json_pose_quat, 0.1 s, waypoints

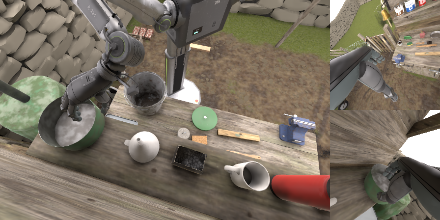R 457 -731 656, 3 -32 -95, -7 -95 32, 59, tips 18 17 148, 25 94 149, 5 94 149, -15 94 145, -33 96 130. L 448 406 741, 0 0 -100, -100 0 0, 114, tips 18 13 147, 25 -124 148, 5 -124 149, -15 -125 145, -33 -123 122. Camera 738 -604 1109, -35 19 -92, 48 87 -1
{"right": {"position": [0.457, -0.731, 0.656], "rotation": [0.161, 0.986, -0.033, 0.022], "gripper": 0.059, "thumb": [0.018, 0.017, 0.148], "index": [0.025, 0.094, 0.149], "middle": [0.005, 0.094, 0.149], "ring": [-0.015, 0.094, 0.145], "little": [-0.033, 0.096, 0.130]}, "left": {"position": [0.448, 0.406, 0.741], "rotation": [0.001, -0.706, 0.708, 0.001], "gripper": 0.114, "thumb": [0.018, 0.013, 0.147], "index": [0.025, -0.124, 0.148], "middle": [0.005, -0.124, 0.149], "ring": [-0.015, -0.125, 0.145], "little": [-0.033, -0.123, 0.122]}}

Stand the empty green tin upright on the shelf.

{"right": {"position": [0.458, -0.709, 0.708], "rotation": [0.165, 0.986, -0.032, 0.019], "gripper": 0.066, "thumb": [0.018, 0.014, 0.148], "index": [0.025, 0.097, 0.149], "middle": [0.005, 0.097, 0.149], "ring": [-0.015, 0.098, 0.145], "little": [-0.033, 0.101, 0.130]}, "left": {"position": [0.449, 0.406, 0.741]}}
